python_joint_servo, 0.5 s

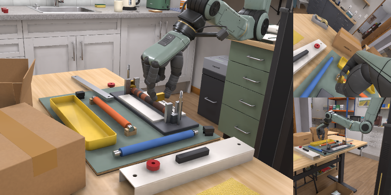R joints -39 8 102 -13 -75 15, 522 316 132, 1 -6 -100, 93 37 -1, 10, tips 20 36 148, 21 77 150, 8 54 76, -13 51 67. Torso joints 769. Base. Camera 714 1079 421, -19 -91 -36, -98 18 5
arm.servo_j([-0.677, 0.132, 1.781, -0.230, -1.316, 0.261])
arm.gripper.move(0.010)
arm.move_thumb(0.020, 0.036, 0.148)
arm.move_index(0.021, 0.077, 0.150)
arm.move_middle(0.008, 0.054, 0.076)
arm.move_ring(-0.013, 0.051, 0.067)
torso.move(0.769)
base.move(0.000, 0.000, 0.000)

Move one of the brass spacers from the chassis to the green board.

arm.servo_j([-0.668, 0.229, 1.414, -0.246, -1.037, 0.315])
arm.gripper.move(0.000)
arm.move_thumb(0.022, 0.052, 0.143)
arm.move_index(0.024, 0.060, 0.145)
